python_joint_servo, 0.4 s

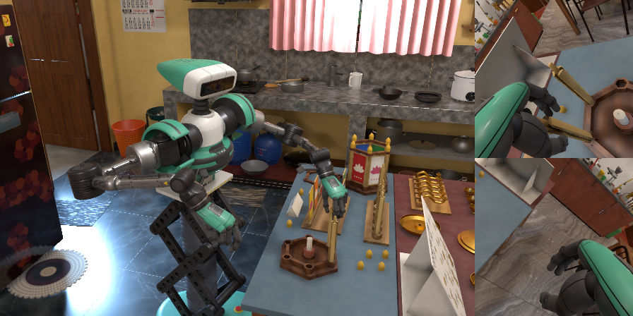R joints 101 104 -88 122 92 -63 3, 397 -401 331, 0 0 -100, 96 26 0, 34, tips 15 22 124, 24 71 125, 6 72 125, -10 40 66, -21 39 60. L joints 51 50 -55 109 52 -62 20, 513 139 192, 3 1 -100, -86 51 -2, 37, tips 15 -21 124, 23 -73 126, 6 -73 125, -10 -41 66, -22 -39 60. Torso joints 314. Base. Camera 982 -1200 1031, -51 76 -40, 84 55 -2
right.servo_j([1.764, 1.823, -1.529, 2.124, 1.604, -1.094, 0.044])
right.gripper.move(0.034)
right.move_thumb(0.015, 0.022, 0.124)
right.move_index(0.024, 0.071, 0.125)
right.move_middle(0.006, 0.072, 0.125)
right.move_ring(-0.010, 0.040, 0.066)
right.move_little(-0.021, 0.039, 0.060)
left.servo_j([0.891, 0.880, -0.958, 1.908, 0.907, -1.091, 0.354])
left.gripper.move(0.037)
left.move_thumb(0.015, -0.021, 0.124)
left.move_index(0.023, -0.073, 0.126)
left.move_middle(0.006, -0.073, 0.125)
left.move_ring(-0.010, -0.041, 0.066)
left.move_little(-0.022, -0.039, 0.060)
torso.move(0.314)
base.move(0.000, 0.000, 0.000)

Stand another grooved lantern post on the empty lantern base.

right.gripper.move(0.035)
right.move_little(-0.021, 0.039, 0.059)
left.servo_j([0.919, 0.883, -0.940, 1.924, 0.935, -1.130, 0.354])
left.gripper.move(0.038)
left.move_index(0.024, -0.074, 0.125)
left.move_middle(0.006, -0.073, 0.126)
left.move_little(-0.021, -0.039, 0.059)
